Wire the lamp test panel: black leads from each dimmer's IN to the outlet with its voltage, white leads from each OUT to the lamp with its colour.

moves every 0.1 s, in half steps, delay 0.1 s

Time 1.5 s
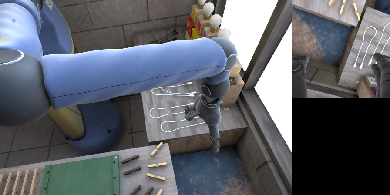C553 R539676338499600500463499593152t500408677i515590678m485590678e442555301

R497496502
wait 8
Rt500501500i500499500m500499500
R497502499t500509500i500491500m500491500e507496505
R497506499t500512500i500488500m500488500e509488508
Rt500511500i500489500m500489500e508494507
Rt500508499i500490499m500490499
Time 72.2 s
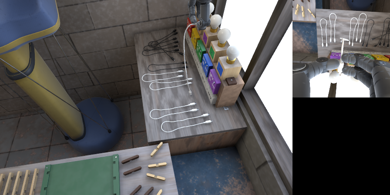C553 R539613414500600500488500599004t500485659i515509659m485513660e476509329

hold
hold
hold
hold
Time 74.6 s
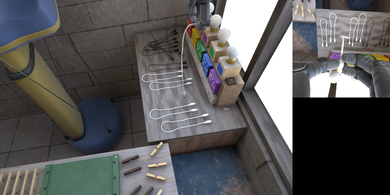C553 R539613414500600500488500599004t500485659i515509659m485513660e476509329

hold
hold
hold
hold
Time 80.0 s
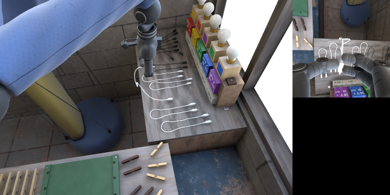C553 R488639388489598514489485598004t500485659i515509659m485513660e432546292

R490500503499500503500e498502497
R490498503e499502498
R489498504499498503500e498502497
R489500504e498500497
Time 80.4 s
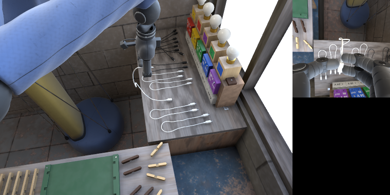C553 R486639388488598513489485598004t500485659i515509659m485513660e433546292

R490500503499500503500e498500497
R491500505e498500497
R489500504499500503500e496502498
R490500503e496502498
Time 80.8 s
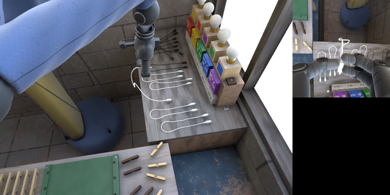C553 R484640389486598513489485598004t500485659i515509659m485513660e433545292

R490500503e496502498
R490500503499500503500e498502497
R490500503e499502498
R490500503499500503500e498502497
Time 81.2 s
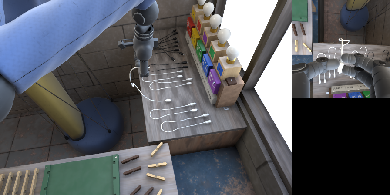C553 R483641389484598513489485598004t500485659i515509659m485513660e434545293

R489498504e496502498
R489498504499500503500e495502499
R489500504e498502497
R490500503e498502497
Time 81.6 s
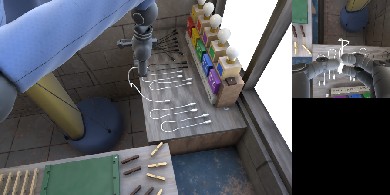C553 R481641390483598512489486598004t500485659i515509659m485513660e434545293

R490500503499500503500e496502498
R490500503e497502499
R492500502e496502498
R492498502e496502498
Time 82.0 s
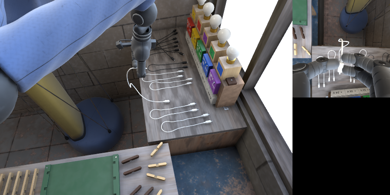C553 R480642390481597512489486598004t500485659i515509659m485513660e435545293

R490498503499500503500e497502499
R491500505e500500500
R493500504e497502499
R492500502e494504497
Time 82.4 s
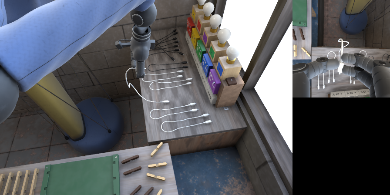C553 R479642391480597512490486598004t500485659i515509659m485513660e435545293

R490500503499498503500e495502499
R490500503e497502499
R490500503e496502498
R490498503e494504497
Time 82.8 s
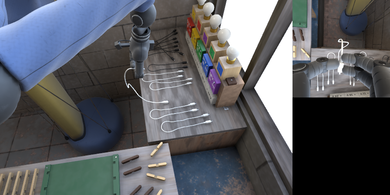C553 R477643391479597512489486598004t500485659i515509659m485513660e436545294

R491498505498500501500e496502498
R492500502499500503500e497502499
R492500502e496502498
R492500502e494504497
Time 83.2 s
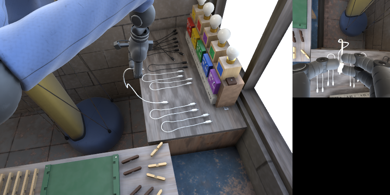C553 R476644391478597511489486598004t500485659i515509659m485513660e436545294

R490498503498500501500e507438505
R490498503e503494501
R491508505499500503500e513424511
R487510501498500504500e512422509
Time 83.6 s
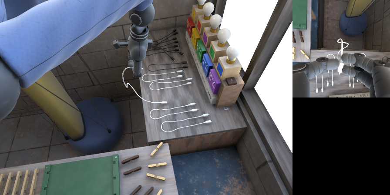C553 R475644392477597511489486598004t500485659i515509659m485513660e437544294

R489496502e513402511
R485502502498500504500
R482502501e514396513
R482502501498500504500e515392514
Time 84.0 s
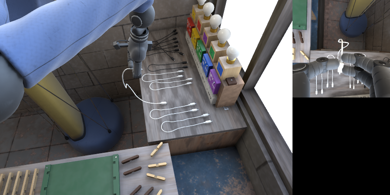C553 R475644392476597511489486598004t500485659i515509659m485513660e438544294

R482502501e515390514
R483502503499500505500e516386516
R468512505498500508500e499514498
R447528508499500510500
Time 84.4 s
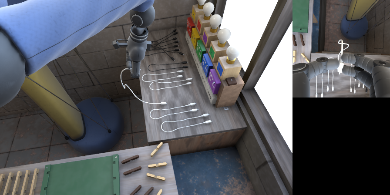C553 R473645392472596507488489599004t500485659i515509659m485513660e442537297

R426538499498500513500
R423544494494500513500
R436562488492498509500
R470558480492498502500
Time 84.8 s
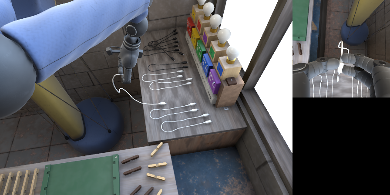C553 R459656391465594504489492599004t500485659i515509659m485513660e444543298

R503554473494500497500
R525552463495500491500
R544546461496498484500
R559540462496500481500
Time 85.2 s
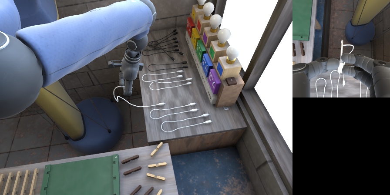C553 R464668384470595500488496599004t500485659i515509659m485513660e443544297

R566534467496500481500
R573532474499500482500
R578530483499500482500
R582528490499500482500
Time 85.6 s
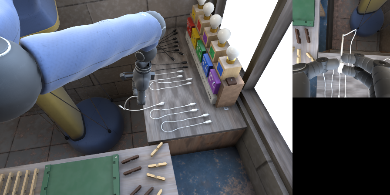C553 R480676378481598499488499599004t500485659i515509659m485513660e444545298

R584526498500498484500
R583524503501498486500
R586522508501500486500
R584522514501500486500
